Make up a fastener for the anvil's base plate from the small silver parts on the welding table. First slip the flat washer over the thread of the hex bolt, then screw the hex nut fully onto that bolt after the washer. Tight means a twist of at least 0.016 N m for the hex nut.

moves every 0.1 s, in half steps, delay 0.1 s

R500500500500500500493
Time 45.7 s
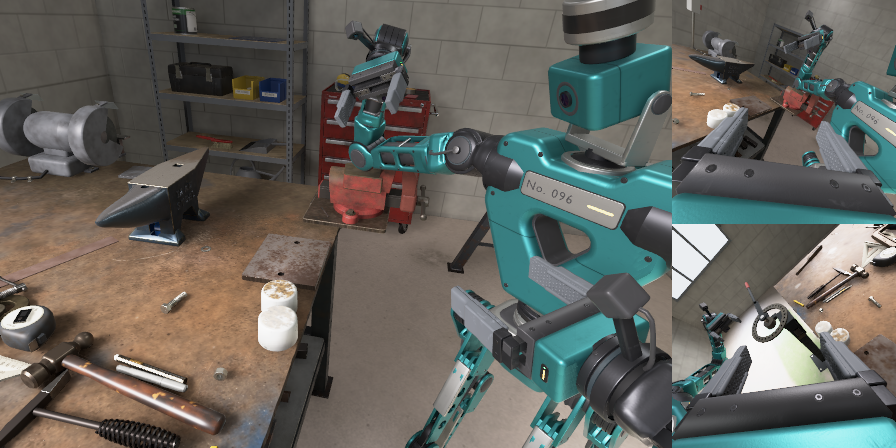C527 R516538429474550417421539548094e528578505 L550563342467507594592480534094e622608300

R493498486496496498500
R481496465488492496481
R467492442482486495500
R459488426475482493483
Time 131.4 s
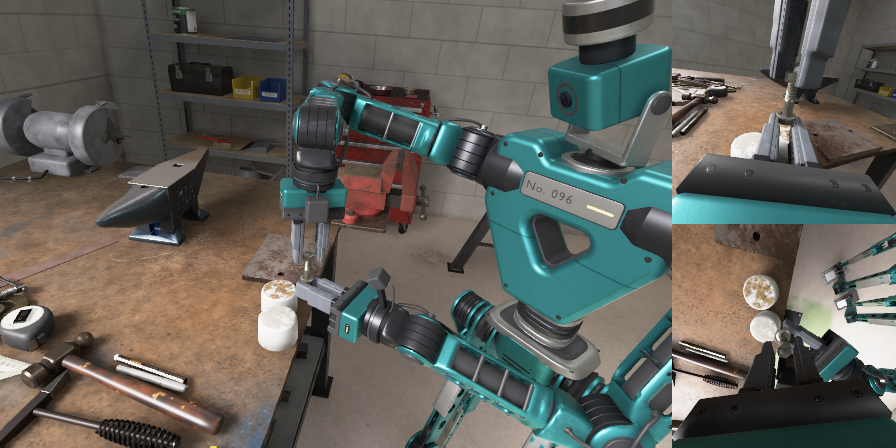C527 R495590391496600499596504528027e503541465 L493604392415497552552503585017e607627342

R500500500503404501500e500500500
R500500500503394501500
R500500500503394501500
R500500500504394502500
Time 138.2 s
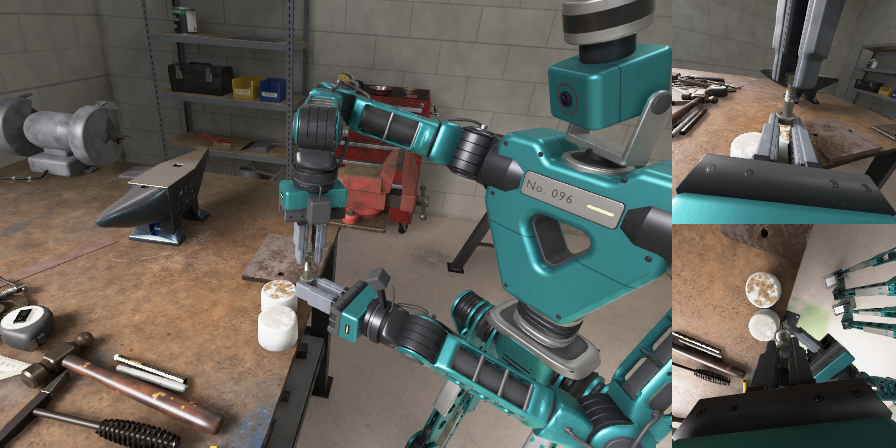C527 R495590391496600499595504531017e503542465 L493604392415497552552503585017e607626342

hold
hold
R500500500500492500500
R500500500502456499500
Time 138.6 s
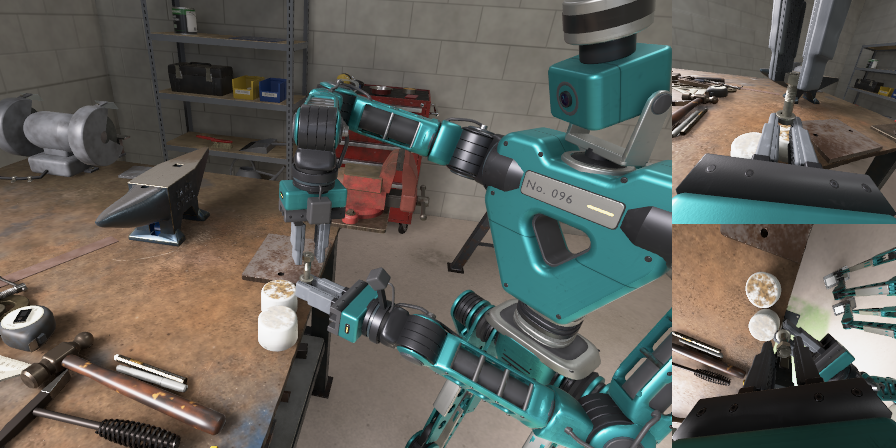C527 R495590391496600499594504533027e503542465 L493604392415497552552503585017e607626342

R500500500503416501500e500500500
R500500500504396502500
R500500500504394502500
R500500500504394499500
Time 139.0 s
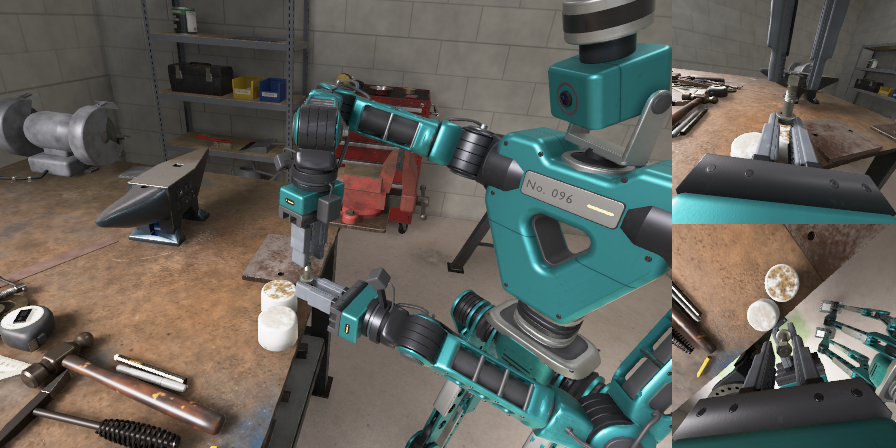C527 R495590391496600499550503587027e502543465 L493604392415497552552503585017e607626342

R500500500504394499500
R500500500503392501500
R500500500503392501500e500502500
R500500500503394501500
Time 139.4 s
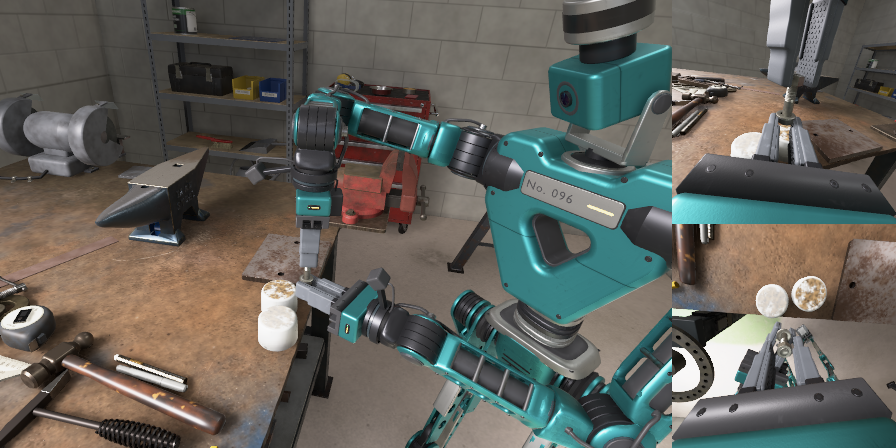C527 R495591391497600499472500596027e502544464 L493604392415497552552503585017e607626342

R500500500503394501500
R500500500503394501500
R500500500504394502500e499504498
R500500500504394502500
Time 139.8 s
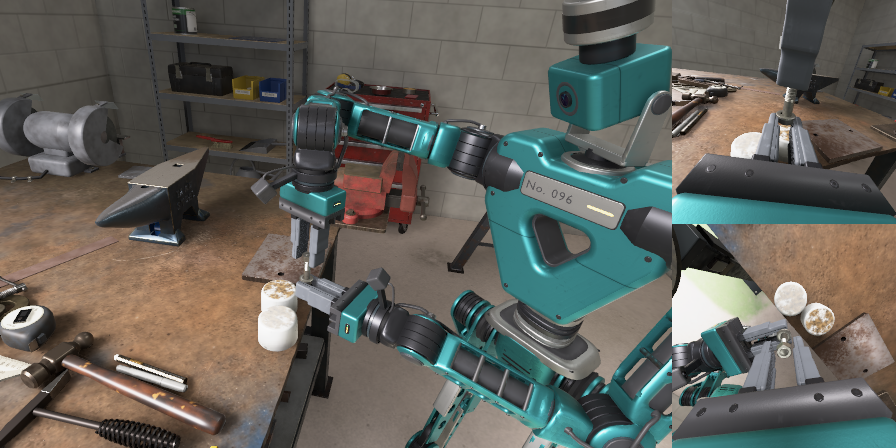C527 R495591391496600499412497547027e502546464 L493604392415497552552503585017e607626342

R500500500503392501500
R500500500504392499500e500500500
R500500500504394499500
R500500500503394501500
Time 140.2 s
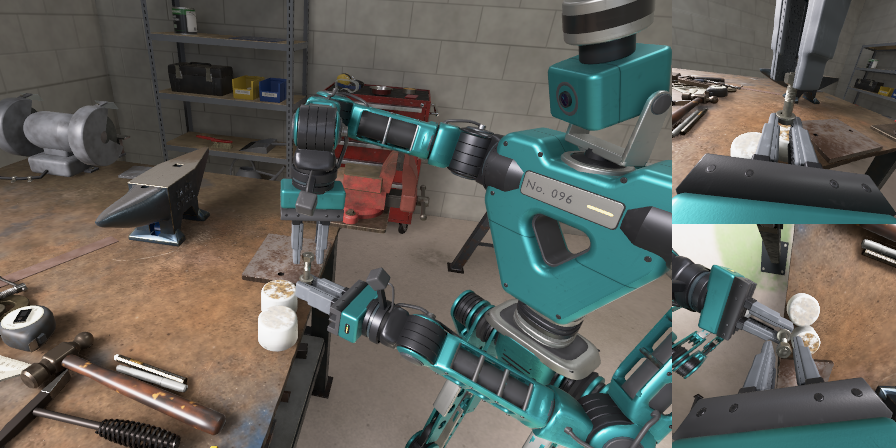C527 R495590391497600500405497468027e502546464 L493604392415497552552503585017e607626342

R500500500503394501500
R500500500503394501500
R500500500503392501500
R500500500504392502500e500500500
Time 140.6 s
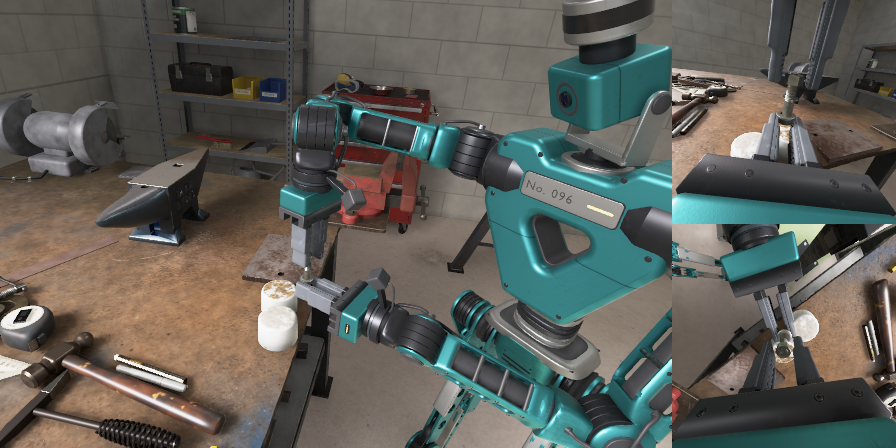C527 R495590391497600499457498410027e501548464 L493604392415497552552503585017e607626342

R500500500504394502500
R500500500504394499500
R501500502504394499500
R500500500503394501500
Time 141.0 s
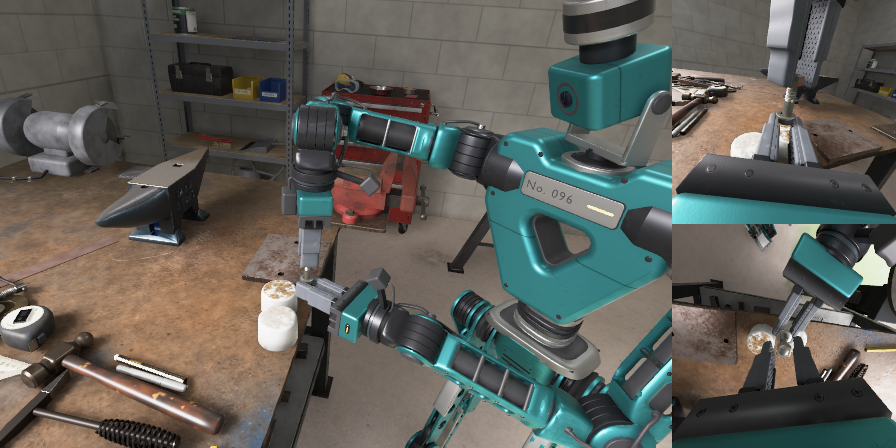C527 R495590391497600499536501407027e501549464 L493604392415497552552503585017e607626342

R500500500503402501500e500500500
R500500500503438501500
R500500500501478502500
hold
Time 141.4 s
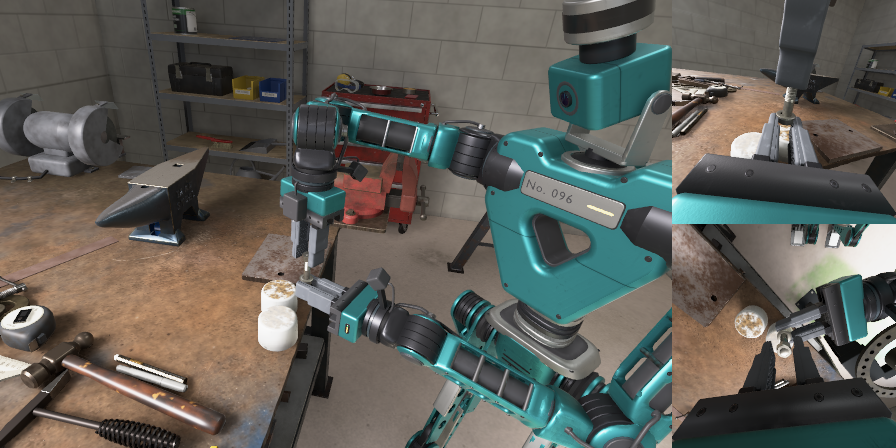C527 R495590391496600499575502433027e501549464 L493604392415497552552503585017e607626342

R500500500500500500473
hold
hold
hold
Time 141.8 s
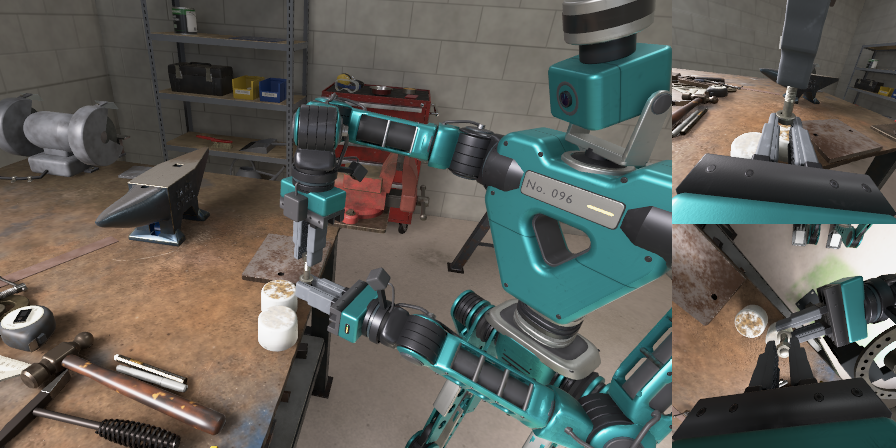C527 R495590391496600499575502433017e501549464 L493604392415497552552503585017e607626342

hold
hold
R500500500497544499500
R500500500497590499500
R500500500497606499500
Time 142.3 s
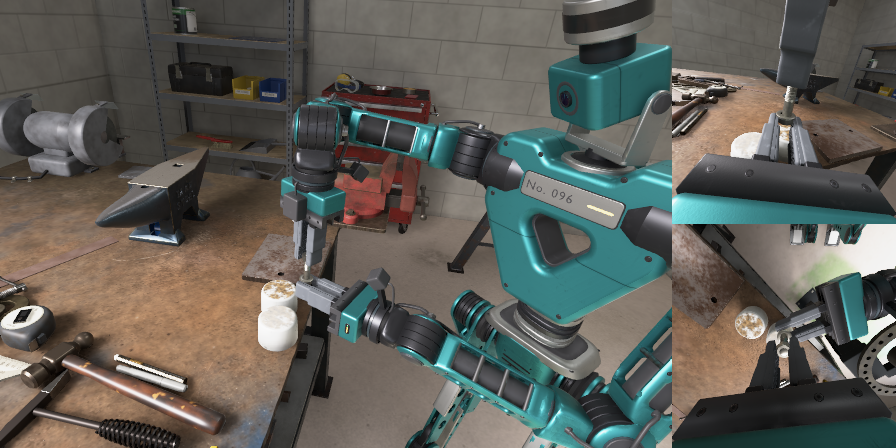C527 R495590391496600499557501418017e501549464 L493604392415497552552503585017e607626342

R500500500497606499500e501492502
R500500500496608501500
R500500500496608501500
R500500500496606501500
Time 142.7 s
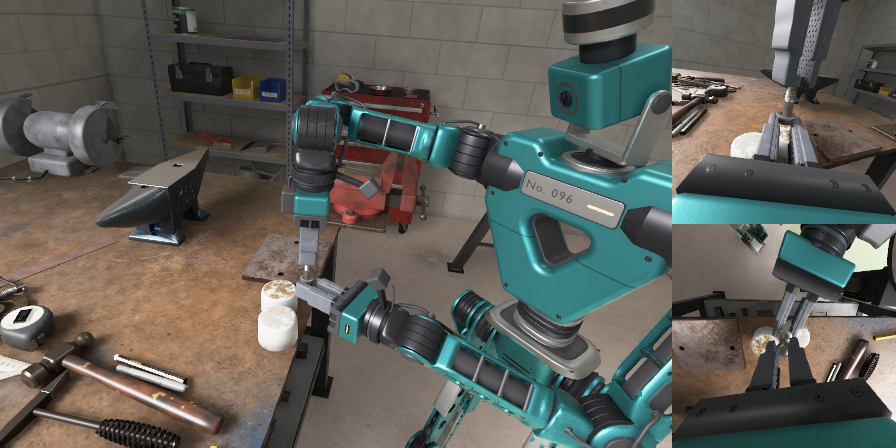C527 R495590391496600499481499402017e501548464 L493604392415497552552503585017e607626342

R500500500497608499500e501494502
R500500500497608499500
R500500500496606501500
R500500500496606501500
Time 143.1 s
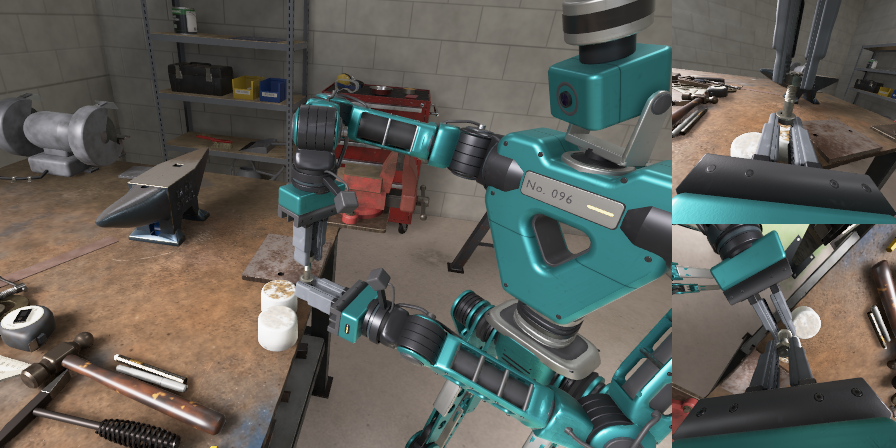C527 R495591391497600499416497446017e502547464 L493604392415497552552503585017e607626342

R500500500497608499500e502488503
R500500500497608499500
R500500500497606499500
R500502500497606499500
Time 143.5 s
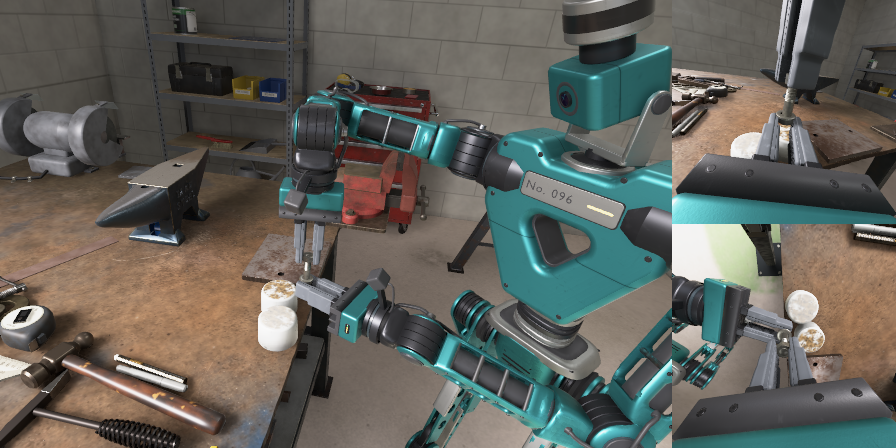C527 R495591391497600499403497524017e502545464 L493604392415497552552503585017e607626342

R500500500497608499500
R500500500497608499500
R500500500497608499500e502490499
R500500500497608499500
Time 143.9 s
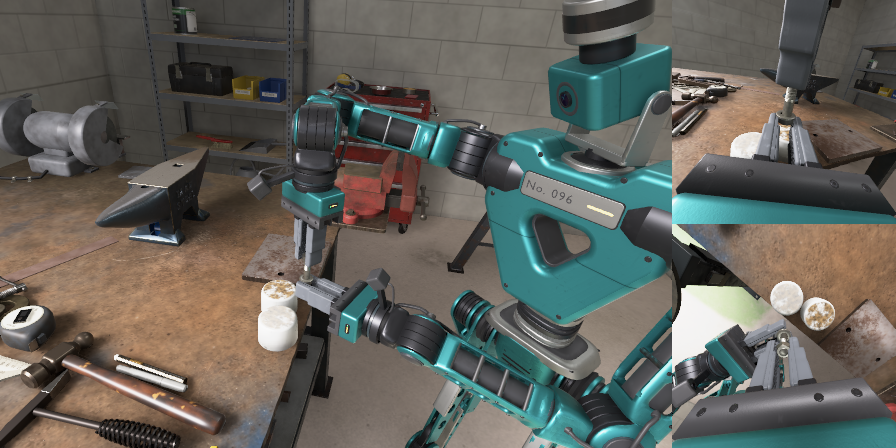C527 R495591391497600499450499587017e502545465 L493604392415497552552502585017e607626342

R500500500497606499500 L500500500498500501500
R500500500497606499500
R500500500497600499500
R500500500499562498500
